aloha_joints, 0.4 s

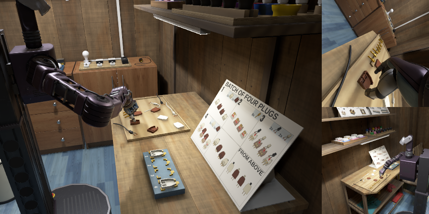R joints 65 61 -87 128 54 -42 -12, 422 -106 42, 37 -7 -93, 19 98 0, 29, tips 13 11 105, 12 68 105, 5 37 62, -8 34 56, -18 33 50. Torso joints 621. Base. Camera 163 -1135 587, 33 84 -42, 93 -37 -2
[1.130, 1.065, -1.524, 2.226, 0.934, -0.732, -0.201, 0.36, 0.013, 0.011, 0.105, 0.012, 0.068, 0.105, 0.005, 0.037, 0.062, -0.008, 0.034, 0.056, -0.018, 0.033, 0.050, 0.621, 0.000, 0.000, 0.000]

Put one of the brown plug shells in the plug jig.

[1.099, 1.056, -1.530, 2.208, 0.896, -0.713, -0.197, 0.36, 0.013, 0.011, 0.105, 0.012, 0.068, 0.105, 0.005, 0.037, 0.063, -0.008, 0.034, 0.056, -0.018, 0.033, 0.050, 0.621, 0.000, 0.000, 0.000]
